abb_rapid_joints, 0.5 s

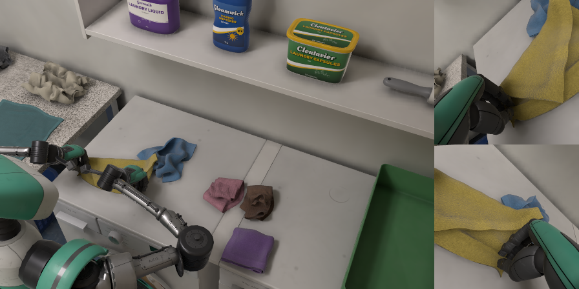R joints 89 43 -78 126 45 -88 75, 493 -57 868, 4 0 -100, 100 8 4, 0, tips 15 37 124, 21 51 125, 4 50 126, -13 47 122, -28 49 109. L joints 92 64 -80 134 49 -77 70, 483 151 868, 5 -1 -100, -100 6 -5, 0, tips 17 -47 121, 22 -59 126, 3 -53 124, -12 -49 122, -27 -52 110. Torso joints 161. Base. Camera -224 -719 2066, 62 30 -72, 44 -90 0
T_ROB_R: MoveAbsJ [89.4,42.7,-78.1,125.8,44.6,-88.0,74.6], vmax, fine, tool0;
T_ROB_R: g_MoveTo 0.0;
T_ROB_R: Set_thumb [15.2,36.8,124.3];
T_ROB_R: Set_index [20.9,50.9,125.4];
T_ROB_R: Set_middle [4.0,50.0,125.9];
T_ROB_R: Set_ring [-12.7,47.1,122.1];
T_ROB_R: Set_little [-27.7,48.6,109.2];
T_ROB_L: MoveAbsJ [91.9,63.8,-80.5,134.0,49.0,-77.4,69.9], vmax, fine, tool0;
T_ROB_L: g_MoveTo 0.0;
T_ROB_L: Set_thumb [17.4,-47.3,120.8];
T_ROB_L: Set_index [22.2,-58.8,126.4];
T_ROB_L: Set_middle [3.3,-52.9,124.3];
T_ROB_L: Set_ring [-12.5,-49.5,121.7];
T_ROB_L: Set_little [-27.2,-51.9,109.5];
Set_torso [161.0];
Set_base [0.0,0.0,0.0];

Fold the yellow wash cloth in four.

T_ROB_R: MoveAbsJ [91.5,43.0,-74.7,126.4,49.6,-88.4,70.8], vmax, fine, tool0;
T_ROB_R: Set_thumb [20.4,75.0,102.9];
T_ROB_R: Set_index [18.5,30.5,114.6];
T_ROB_R: Set_middle [4.6,37.2,118.7];
T_ROB_R: Set_little [-27.8,48.6,109.2];
T_ROB_L: MoveAbsJ [94.7,64.3,-77.1,133.9,56.3,-77.7,63.7], vmax, fine, tool0;
T_ROB_L: Set_thumb [20.5,-74.8,104.9];
T_ROB_L: Set_index [19.4,-34.7,115.9];
T_ROB_L: Set_middle [4.6,-43.7,120.0];
T_ROB_L: Set_ring [-12.5,-48.5,121.7];
T_ROB_L: Set_little [-27.1,-51.0,109.5];
Set_base [0.0,-0.2,0.0];
